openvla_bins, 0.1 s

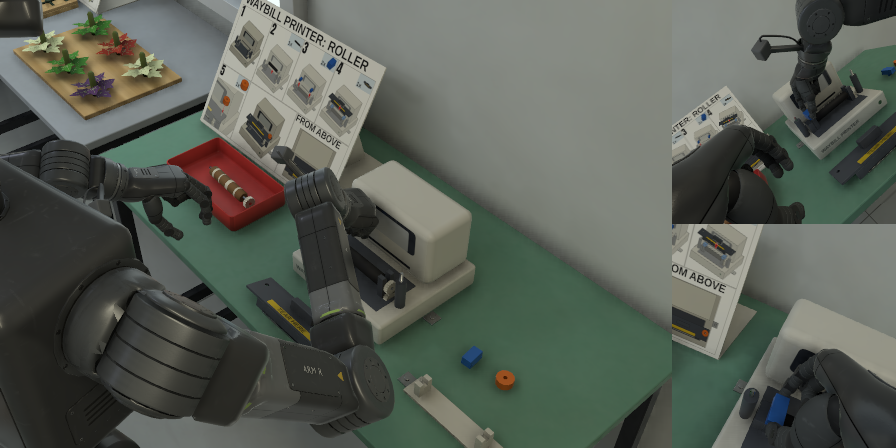R 3 12 1424, -19 55 81, 77 -42 47, 14, tips 15 27 124, 16 67 125, 6 45 64, -10 43 56, -21 42 51. L -236 0 1357, 35 65 67, -84 54 -9, 35, tips 15 -22 125, 23 -71 125, 6 -71 125, -10 -40 66, -22 -39 60. Base. Camera 1052, -1 -75 -66

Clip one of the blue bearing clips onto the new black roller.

128 129 129 128 128 128 1 128 128 128 128 128 127 128 128 128 128 128 128 128 128 128 128 128 128 128 128 128 91 128 128 128 128 128 128 128 128 128 128 128 128 128 128 128 128 128 128
